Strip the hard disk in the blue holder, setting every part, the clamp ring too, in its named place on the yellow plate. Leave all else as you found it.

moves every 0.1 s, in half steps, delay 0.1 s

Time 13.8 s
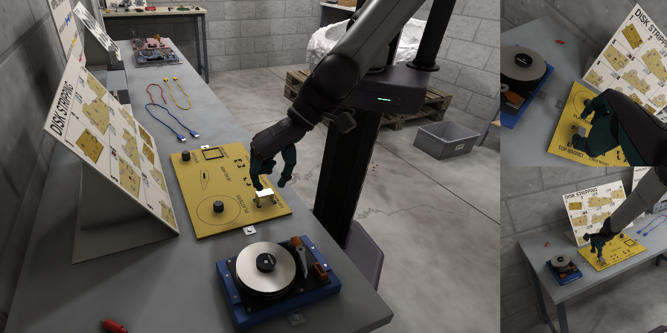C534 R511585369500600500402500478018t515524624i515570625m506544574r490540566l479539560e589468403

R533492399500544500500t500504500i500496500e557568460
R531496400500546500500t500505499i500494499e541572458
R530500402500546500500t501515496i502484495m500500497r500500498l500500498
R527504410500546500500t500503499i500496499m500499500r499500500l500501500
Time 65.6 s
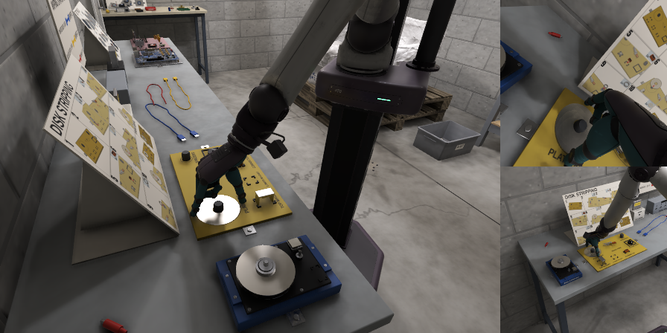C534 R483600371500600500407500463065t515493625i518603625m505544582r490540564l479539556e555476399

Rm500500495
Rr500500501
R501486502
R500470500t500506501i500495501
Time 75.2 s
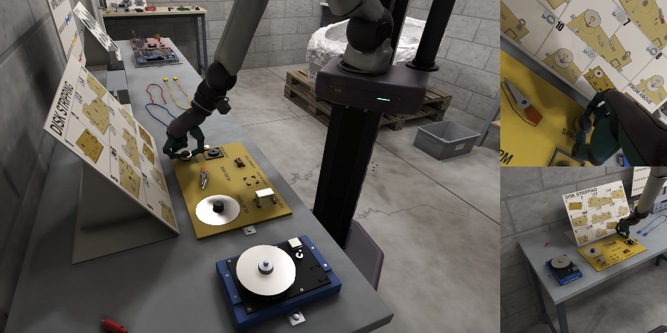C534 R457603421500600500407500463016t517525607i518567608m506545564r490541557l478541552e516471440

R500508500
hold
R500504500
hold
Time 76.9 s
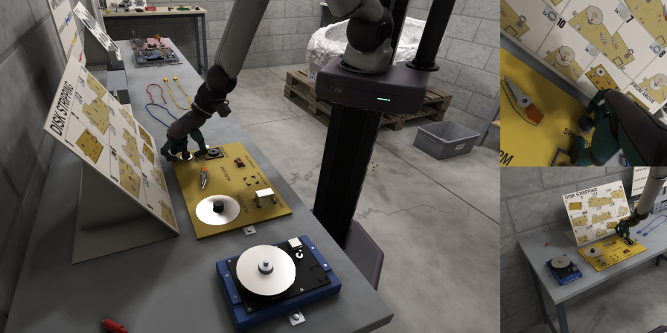C534 R457605421500600500407500463028t516517607i516576607m506543569r490540563l478539555e516473439

R503476501t500502500i500498501m500501505r500500502l500500502
R501462502i500499500m500501505
R501452502m500502502
R501452502m500501500l500501501
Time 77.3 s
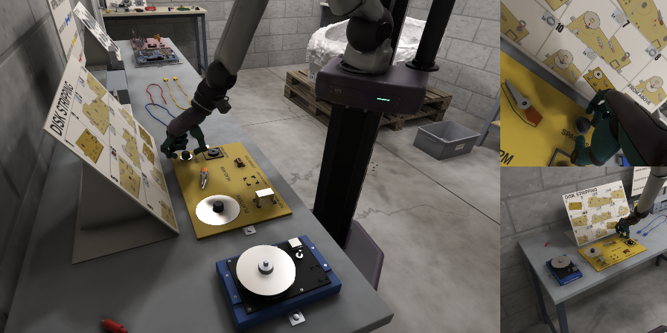C534 R457602421500600500407500463026t516518607i516575608m506543575r490540565l479538558e517470440

R503462501
R503478501m500500499l500500501
Rl500500501
R501496502
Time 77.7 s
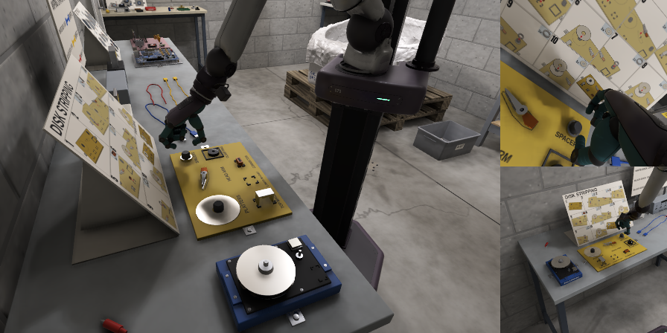C534 R457595421500600500407500463026t516519607i516575607m506544575r490540566l479539559e521465444

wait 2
Ri500500501
Rt501497506i500505509m500500508
Rt502488514i501517516m499507527
Rt500478516i503525514m499534545
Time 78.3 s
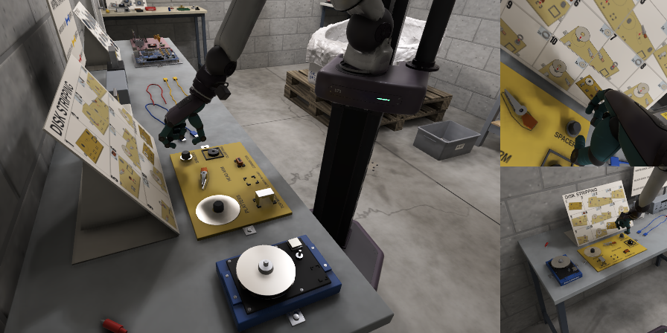C534 R457595421500600500407500463027t516518608i516577611m506543577r490540566l478539559e521465444

Rt497475509i507522506m500556539
Rt501481502i504509501m501553520
Rt499491499i504503500m501527503
Ri502502500m501511500
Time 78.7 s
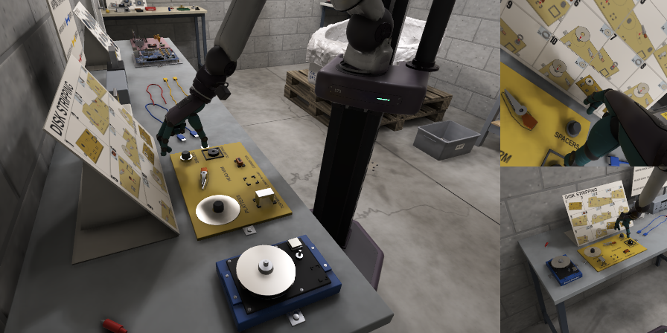C534 R457595421500600500407500463094t516491624i522604624m505595626r490540566l478539559e521465444

hold
Rm500503500
Rt500504501i500498501m500498500
R504486498t500510501i500489501m500489499
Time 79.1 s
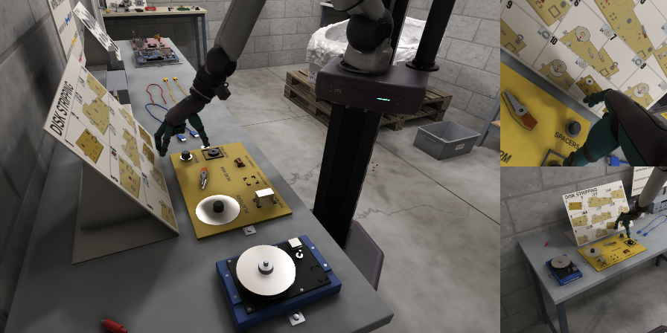C534 R457595421500600500407500463096t515488623i523606624m506606626r490540566l478539559e521465444

R506470493t500509501m500490500
R517456473t500508501i500500501m500499500
R529448446t500502500i500502500m500499500
R545456418i500498500m500498500
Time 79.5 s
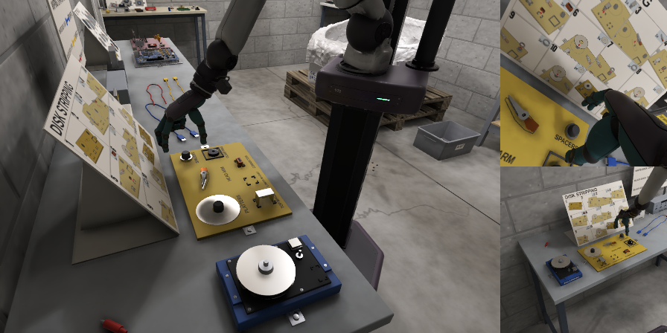C534 R458590418500600500407500463085t515499625i523599626m506598625r490540566l478539559e524463444

R555470396
R561484384
R563492379
R564496381
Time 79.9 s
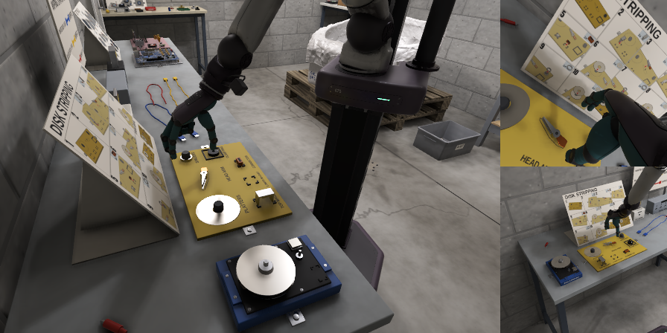C534 R466585403500600500407500463081t516499624i523595626m506596625r490540566l478539559e536459431

R564498381
R564498381
R563498377
R565500378
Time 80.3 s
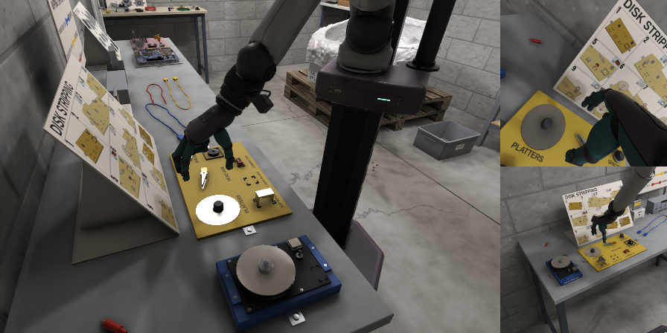C534 R478585379500600500407500463081t516499624i523595626m506595625r490540566l478539559e550462414

R565500378
R563498379
R563498379
R563498379
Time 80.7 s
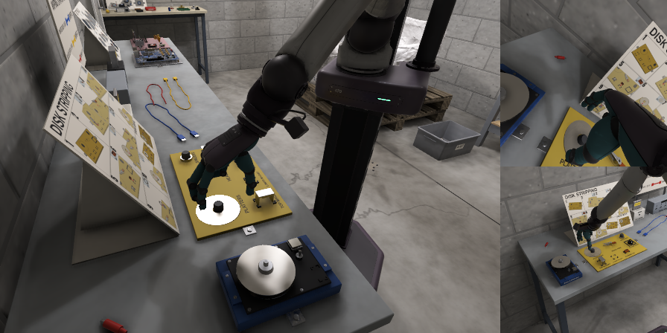C534 R488585360500600500407500463081t516499624i523595626m506595625r490540566l478539559e566469402

R564500381
R558502388e549548462
R554506398
R541510419
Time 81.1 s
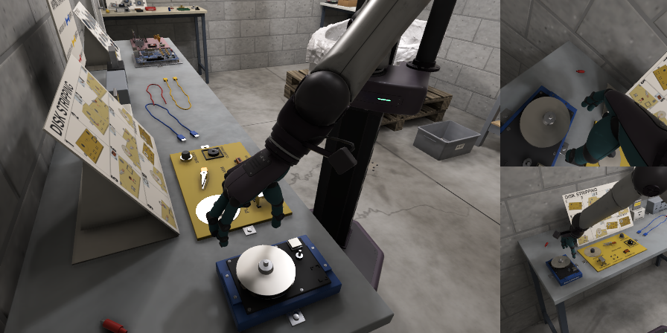C534 R501585336500600500407500463081t516499624i523595626m506595625r490540566l478539559e578477394

R530516444
R517514469
hold
hold
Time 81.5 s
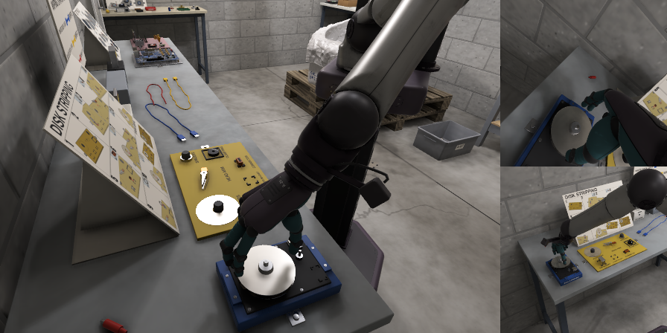C534 R506588326500600500407500463081t516499624i523595626m506595625r490540566l478539559e582484390

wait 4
R497498503
R495498504
hold
hold
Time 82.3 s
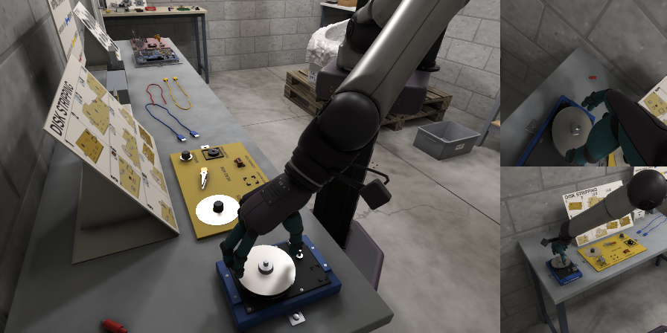C534 R506588326500600500407500463081t516499624i523595626m506595625r490540566l478539559e582484390

hold
R501504502
R502512504
R502518504
R501518502
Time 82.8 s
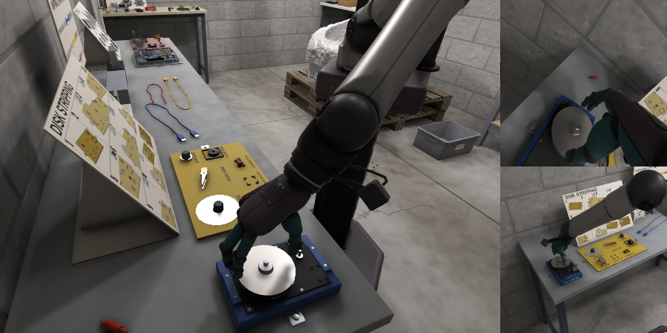C534 R506589326500600500407500463081t516499624i523595626m506595625r490540566l478539559e582484389

R499516503
R499512503
hold
hold
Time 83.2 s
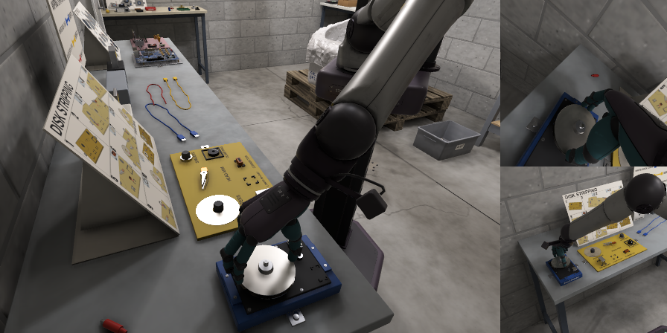C534 R506592326500600500407500463081t516499624i523595626m506595625r490540566l478539559e582486388

Rt499500500
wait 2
Rt500506500i500501500m500494500
Rm500500499
Rt500506500m500501500
Rt500506500
Rt500507500i500497500m500496500
